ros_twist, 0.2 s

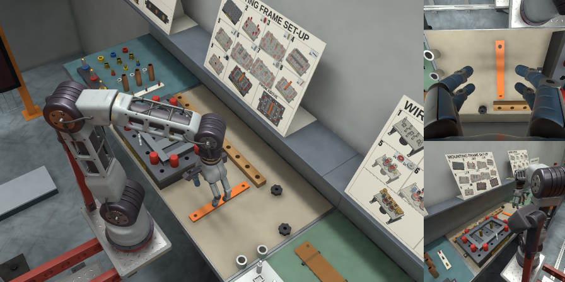R 528 -212 132, 0 0 -100, 1 100 0, 74, tips 19 -45 147, 18 45 147, -18 47 147, -18 -46 147. Base. Camera 86 -825 1161, 40 55 -73, 81 -59 0

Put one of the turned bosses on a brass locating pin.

twist: {linear: {x: -0.015, y: -0.187, z: -0.001}, angular: {x: 0.00, y: 0.00, z: 0.00}}
gripper: {position: 0.065}
thumb: {thumb_x: 0.000, thumb_y: 0.009, thumb_z: 0.000}
index: {index_x: 0.000, index_y: -0.014, index_z: 0.000}
middle: {middle_x: 0.000, middle_y: -0.014, middle_z: 0.000}
ring: {ring_x: 0.000, ring_y: 0.014, ring_z: 0.000}
cmd_vel: {linear: {x: 0.000, y: 0.000}, angular: {z: 0.00}}
